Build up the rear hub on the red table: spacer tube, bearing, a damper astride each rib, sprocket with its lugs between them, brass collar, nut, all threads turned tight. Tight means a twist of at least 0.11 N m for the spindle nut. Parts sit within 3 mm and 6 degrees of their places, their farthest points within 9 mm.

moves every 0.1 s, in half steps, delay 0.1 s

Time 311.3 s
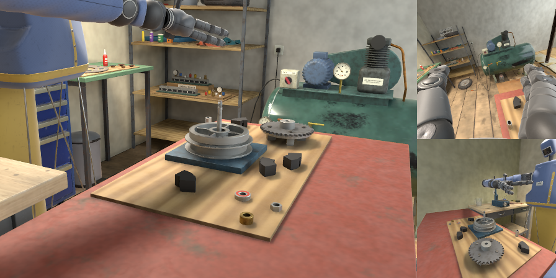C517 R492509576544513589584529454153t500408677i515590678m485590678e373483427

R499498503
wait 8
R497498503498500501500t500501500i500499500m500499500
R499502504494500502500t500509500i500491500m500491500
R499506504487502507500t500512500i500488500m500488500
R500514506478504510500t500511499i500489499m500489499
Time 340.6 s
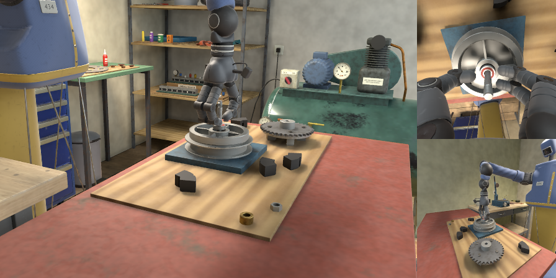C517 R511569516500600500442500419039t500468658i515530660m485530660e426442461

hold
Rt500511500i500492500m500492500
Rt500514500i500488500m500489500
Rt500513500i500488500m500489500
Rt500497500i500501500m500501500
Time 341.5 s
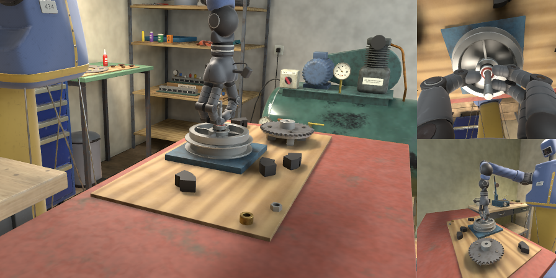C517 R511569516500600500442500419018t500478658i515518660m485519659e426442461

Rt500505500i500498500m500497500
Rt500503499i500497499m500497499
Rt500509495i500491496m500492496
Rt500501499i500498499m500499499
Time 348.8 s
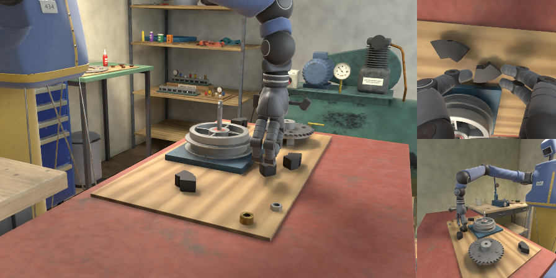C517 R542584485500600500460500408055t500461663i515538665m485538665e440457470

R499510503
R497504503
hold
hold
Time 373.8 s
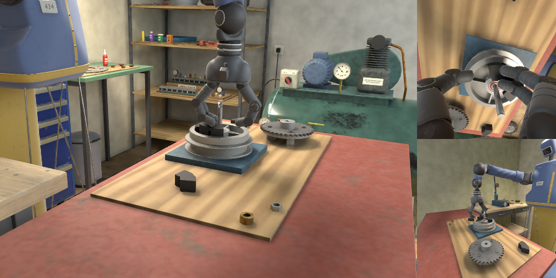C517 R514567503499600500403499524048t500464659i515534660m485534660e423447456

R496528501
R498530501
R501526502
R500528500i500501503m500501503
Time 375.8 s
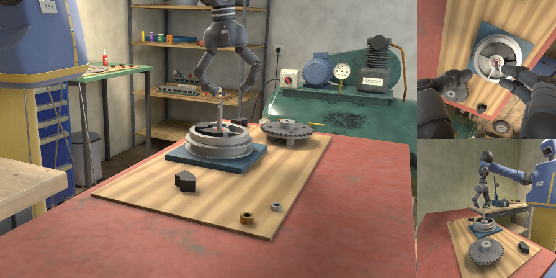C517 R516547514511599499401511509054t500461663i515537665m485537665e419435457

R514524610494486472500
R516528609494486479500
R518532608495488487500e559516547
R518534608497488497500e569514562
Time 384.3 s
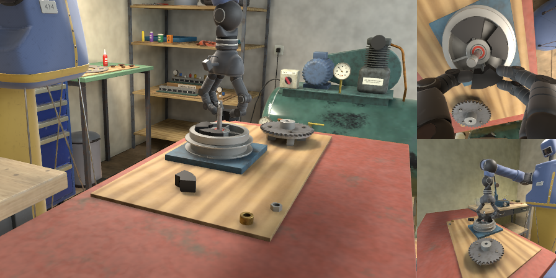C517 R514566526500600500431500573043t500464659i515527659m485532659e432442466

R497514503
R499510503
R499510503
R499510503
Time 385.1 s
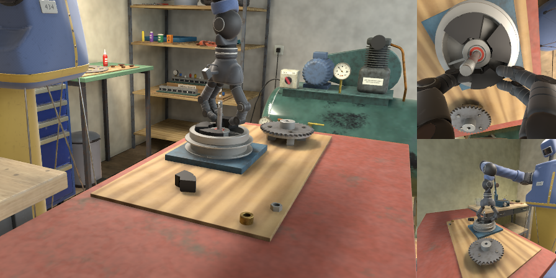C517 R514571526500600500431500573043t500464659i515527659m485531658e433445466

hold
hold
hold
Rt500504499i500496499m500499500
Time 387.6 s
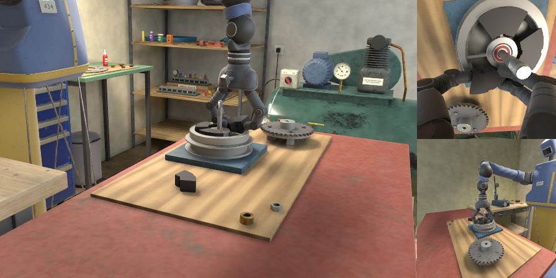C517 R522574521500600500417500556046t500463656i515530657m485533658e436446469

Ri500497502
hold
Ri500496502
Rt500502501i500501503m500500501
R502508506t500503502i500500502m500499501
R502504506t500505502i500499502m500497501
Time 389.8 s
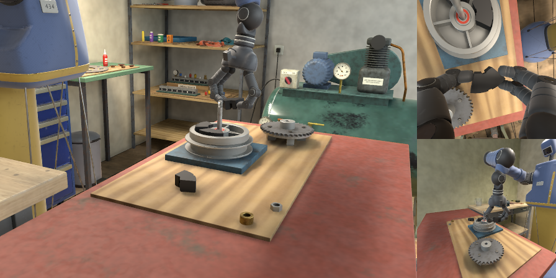C517 R519565550480597488425493566045t500465658i515531659m485534660e454439495

R495558544490508514500e549506608
R497564522493506509500e538534569
R498558507496504506500
R498542501497502503500
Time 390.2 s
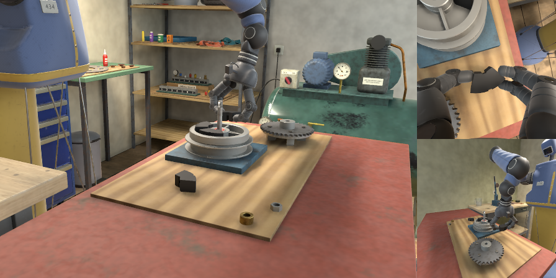C517 R518578558470594483430490570045t500465658i515531659m485534660e464440517

R498522501
R497510503498500501500
Rt500505498i500498500m500497499
hold
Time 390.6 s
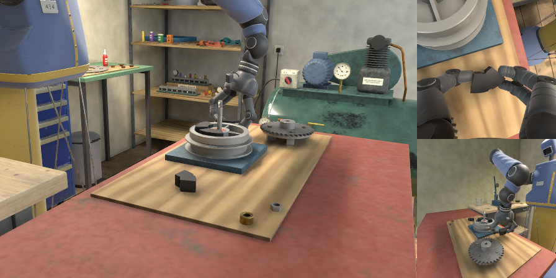C517 R518583558468593482430490571045t500465658i515531659m485534660e466446520

hold
hold
R498508501
R499518503
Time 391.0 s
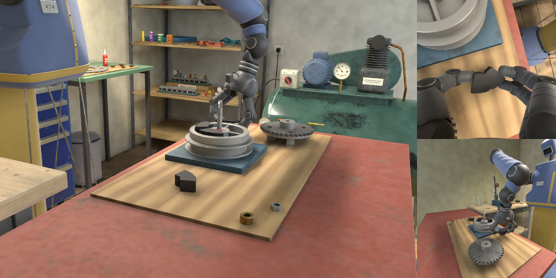C517 R518583558468593482430490571045t500465658i515531659m485534661e466446520

R499522503
R499520503
R499516503
R499512503
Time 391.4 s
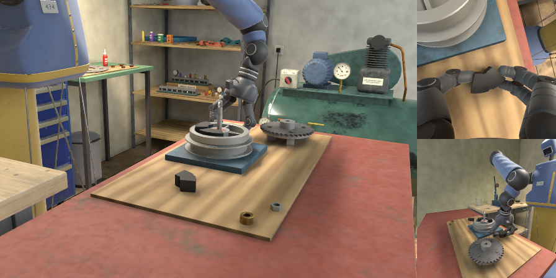C517 R518589558468593482430490571045t500465658i515531659m485534661e467449520

R498506501
R498502501
hold
hold
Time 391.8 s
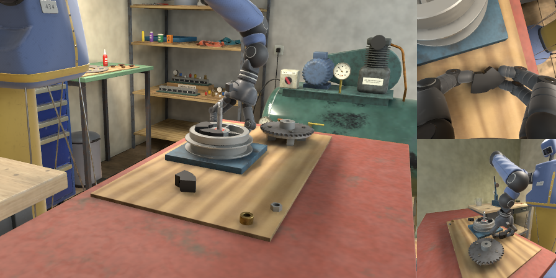C517 R518590558468593482430490571045t500465658i515531659m485534660e468451520

Rt500504499i500498500m500497499
Rt500501500i500499500m500499500
Rt500499501i500501500m500501500
Rt500498503i500502500m500502502
Rt500497505i500503502m500503504
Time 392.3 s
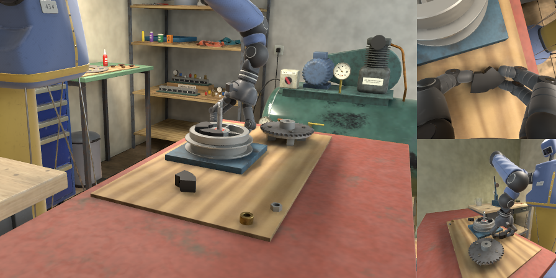C517 R518590558468593482430490571047t500464659i515532659m485534660e468451520

Rm500503504
hold
Rt500497502
hold
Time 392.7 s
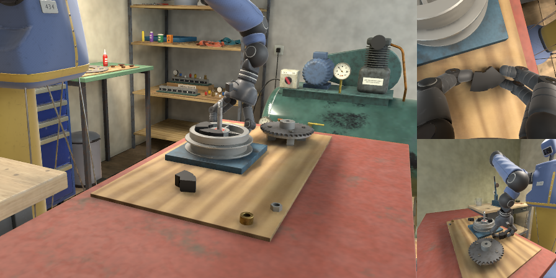C517 R518590558469593482430490571050t500463662i515534661m485537664e468451520

R498500501504500494500t500497501
R498498501508500487500t500498499
R497494499513500478500t500499498
R498490501518500472500t500500497
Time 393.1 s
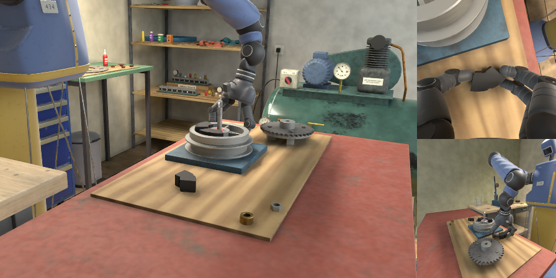C517 R518590558475596485429492570052t500462662i515534661m485538664e466450515

R498488501517500471500t500502499i500503503
R499488503516500473500e455492416
R499490504512500479500t500500502
R499492504509500484500i500501501
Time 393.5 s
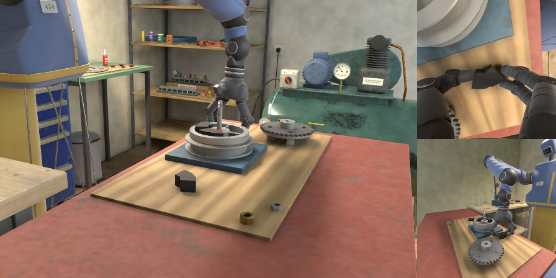C517 R518588557494600496428498570052t500463660i515537664m485538665e457447497

R499496503t500499501
R498496501503500497500t500499501i500500501
Rt500499501
Rt500499501
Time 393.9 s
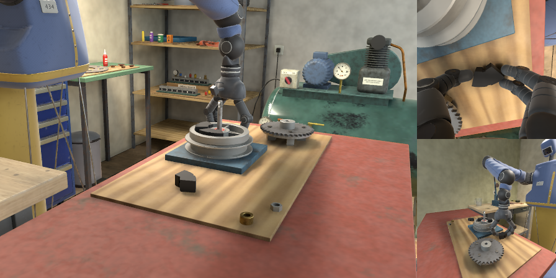C517 R519588558500600500428500570053t500462662i515538664m485538665e453447491

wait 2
Rt500505495i500495495m500495495
hold
Rm500495496
Rt500498502i500497499m500501500
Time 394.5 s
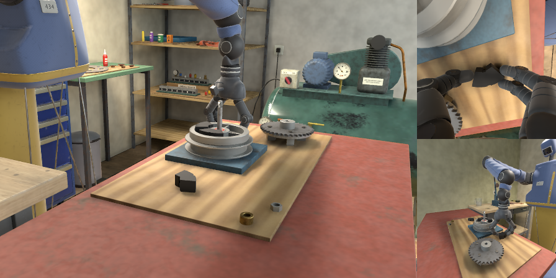C517 R519588558500600500428500570047t500465660i515533661m485534661e453447490

Rt500497504i500499500m500501500
Rt500500503i500498500m500499500
Rt500504500i500496499m500496499
Rt500506497i500495498m500495498
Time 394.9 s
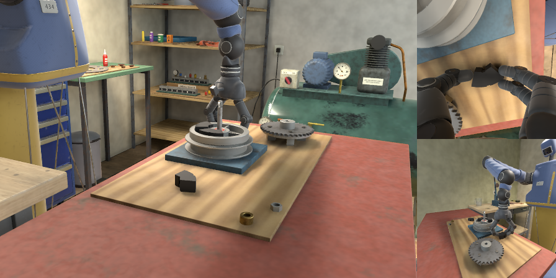C517 R519588558500600500428500570048t500463662i515532660m485535661e453447490

hold
Rt500505496i500496499m500495498
Rm500496499
hold
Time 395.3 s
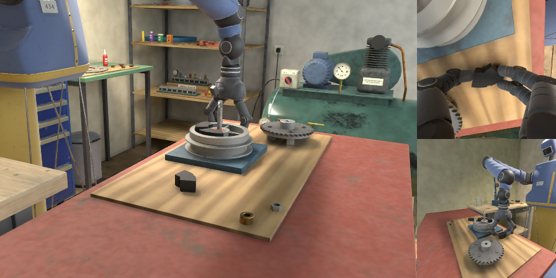C517 R519588558500600500428500570044t500465661i515530659m485533660e453447490

hold
R499478503t500504499
R498454501
R497432492
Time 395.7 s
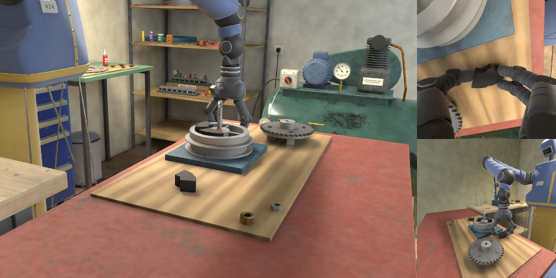C517 R519587558500600500428500570044t500465660i515530660m485532660e452446490

R494422479500502500500
R493424450e463458467
R489436421500502500500e452460454
R486446407500502500500e447470447
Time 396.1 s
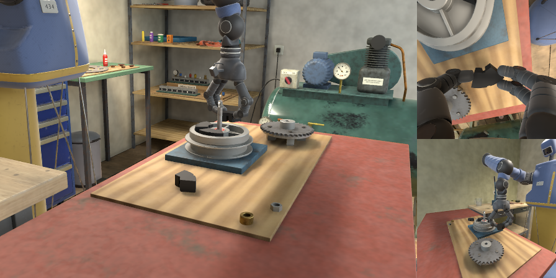C517 R518572552500600500429500570044t500465660i515530660m485532660e446437485

R486452407e447478447
R488462419e458484460
R492472435498502501500
R493486458
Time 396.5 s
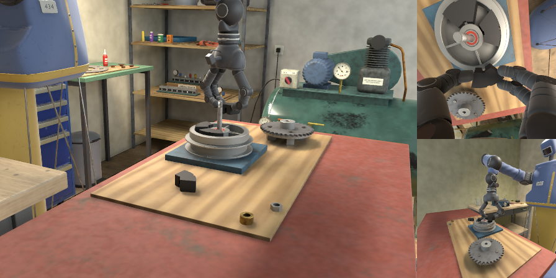C517 R515562532500600501429500571044t500465660i515530660m485532660e434430473

R496500478
R499514490
R499524498
R499520503
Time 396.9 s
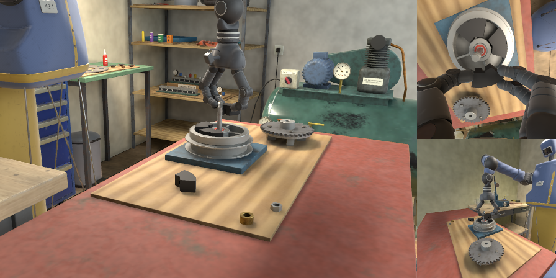C517 R515562526500600500430500571044t500465660i515530660m485532660e431431470

R497510503
hold
hold
hold
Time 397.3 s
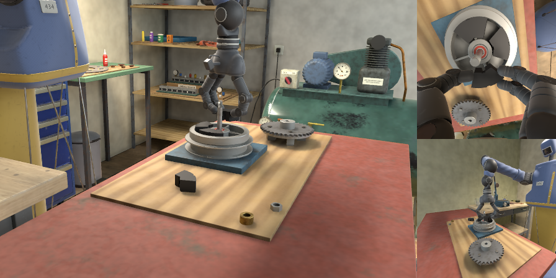C517 R515565525500600500430500571044t500465660i515530660m485532660e432433470

hold
R498506505
R496514506
R497516503t500503499i500496498m500496498
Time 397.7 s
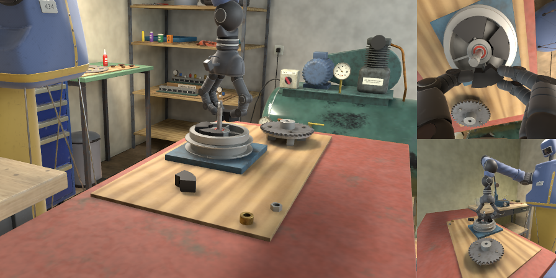C517 R514567526500600500430500571044t500465660i515530660m485532660e432433470

R499512503
R499510503
R497508503
R497508503e505506502
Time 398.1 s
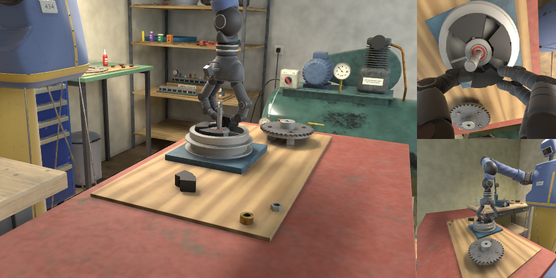C517 R514570526500600500430500571044t500464660i515529659m485532659e433435470

R499508503
R499506503e502518495
Re501526491
hold
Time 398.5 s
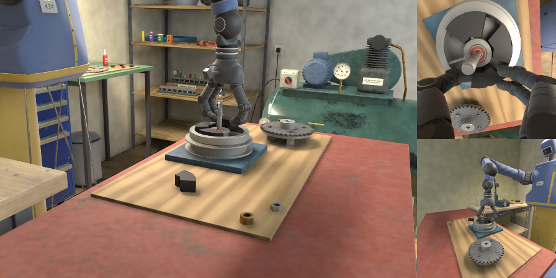C517 R514572526500600500430500571044t500464660i515529659m485531659e434437470

R499500503
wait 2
Rt500502500i500498500m500498500
Rt500501500i500499500m500499500
Rt500498502i500502500m500502500
Rt500497505i500503500m500503503
Rt500496507i500504501m500504505
Ri500504502
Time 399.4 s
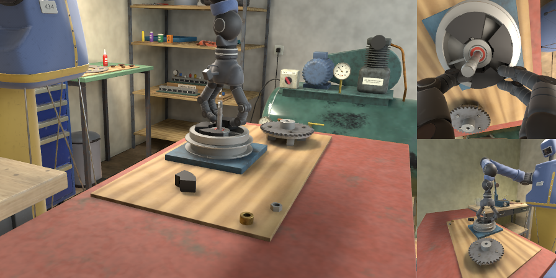C517 R514572526500600500430500571047t500462662i515530659m485533659e433438469

Rt500501500m500502503
Rt500501498i500505505m500502502
Ri500504505m500502502
hold
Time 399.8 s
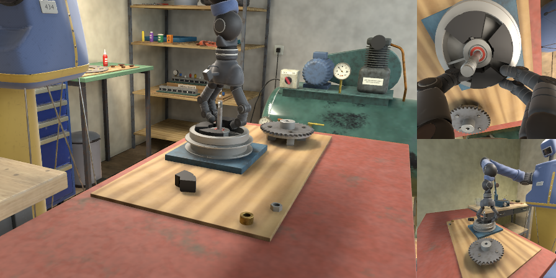C517 R514572526500600500430500571053t500461665i515536663m485537664e434438469

Ri500501502m500501501
Rt500499500m500501501
R499488503
R499474503m500501501
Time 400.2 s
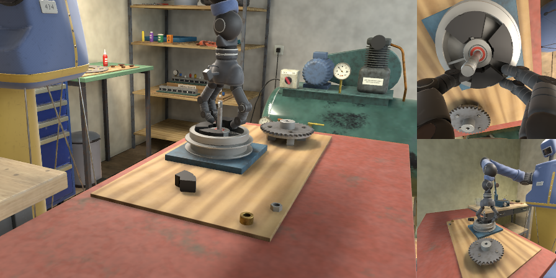C517 R514572526500600500430500571055t500460664i515538666m485538665e434438469

R499462503
R499460503
R497470503
R499482503
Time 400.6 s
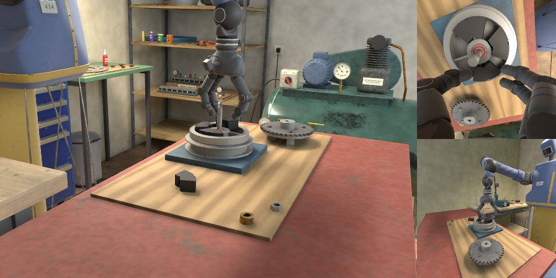C517 R514566526500600500430500571056t500460664i515538666m485539666e432435469

hold
hold
hold
hold
R508496497500494500500t500502498i500496494m500496494
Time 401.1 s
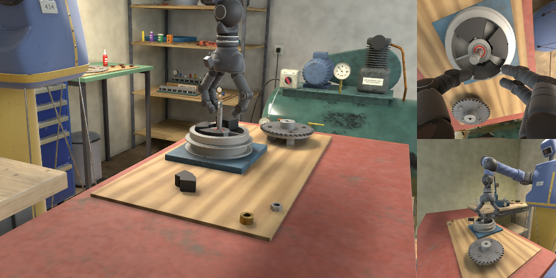C517 R514564526500600500430500571056t500460664i515538666m485539666e432434469

R518496491500486500500t500504496i500499500m500499500
R529498487500480500500t500506498i500496500m500496500
R533502486500476500500t500501499i500499498m500498497
R528506488500480500500t500502500i500498499m500498499
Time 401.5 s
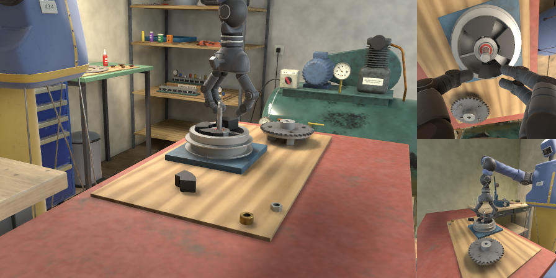C517 R518564524500600500424500565050t500464661i515536664m485537665e433434470

R518512491499486498500t500506499i500494497m500494497e515506512
R508520497t500499499i500501498m500500498e513514506
R499526503t500499500i500500499m500500499e511536496
R497528503500500500500t500496498i500503499m500503499e507544489
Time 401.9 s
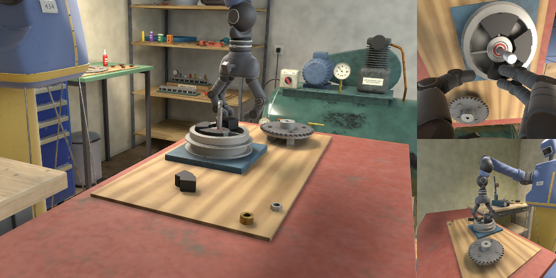C517 R523566522500600500417500556042t500467661i515532662m485532662e436435473

R498528501e507544491
R499528503m500504500e509536495
R496528501i500504500m500504501e508528497
R498522501m500504502e506520500
